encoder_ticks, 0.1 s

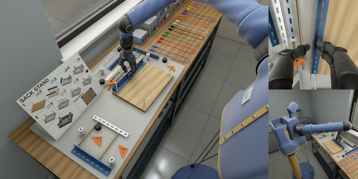R joints 103 50 -124 101 -64 3 -27, 745 -398 69, 0 0 -100, -97 25 0, 18, tips 0 -21 177, 15 20 178, -15 20 178. Torso joints 796. Base. Camera 369 443 987, 24 -59 -77, -94 -35 -2
3215,2623,633,3198,1317,2079,1743,18,0,-21,177,15,20,178,-15,20,178,796,0,0,2048

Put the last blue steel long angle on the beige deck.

3232,2634,642,3203,1295,2091,1760,22,0,-22,177,15,21,179,-15,21,178,796,0,0,2048
